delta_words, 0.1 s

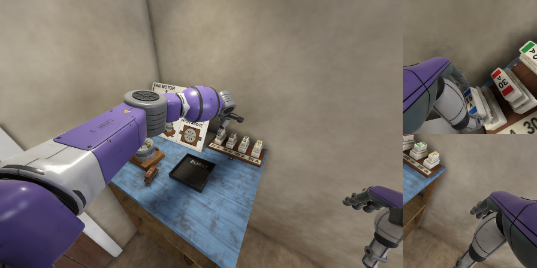R 312 303 113, 0 100 0, 52 0 85, 96, tips 15 -12 123, 21 106 124, 4 106 125, -13 107 122. L 106 381 591, -22 97 13, -48 0 -88, 34, tips 15 -13 124, 16 -78 125, 6 -45 63, -10 -43 56. Base. Head 31 35. Camera 1286, 0 57 82, 100 0 0

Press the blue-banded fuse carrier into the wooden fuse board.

R down 1 L left 1 down 6 close 16t503473495i502526494m500500500r500500500 B500500500
